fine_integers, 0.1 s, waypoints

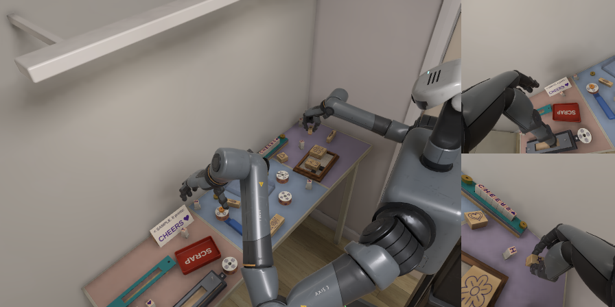R 542 -527 98, 0 -1 -100, 99 -12 0, 5, tips 15 30 123, 25 59 124, 6 44 68, -13 40 59. L 555 243 361, 0 0 -100, -100 0 0, 96, tips 17 13 122, 29 -106 123, 6 -107 125, -18 -107 121. Base. Camera 108 711 1077, 45 -60 -66, -84 -54 -8
54240,-52725,9762,23424,20824,-22,467,1539,3036,12304,2459,5909,12441,560,4397,6769,-1328,4034,5906,55522,24348,36130,22208,-22215,-24,9600,1684,1265,12195,2906,-10597,12349,560,-10689,12460,-1799,-10702,12099,0,0,0

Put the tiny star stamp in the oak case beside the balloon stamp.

52070,-49365,11762,23126,21155,-32,0,1897,4220,11994,2362,4745,12027,560,4395,6658,-1328,4143,5739,55556,24461,36142,22210,-22216,-9,9600,1683,1261,12197,2906,-10595,12350,560,-10687,12460,-1799,-10704,12098,1,0,2
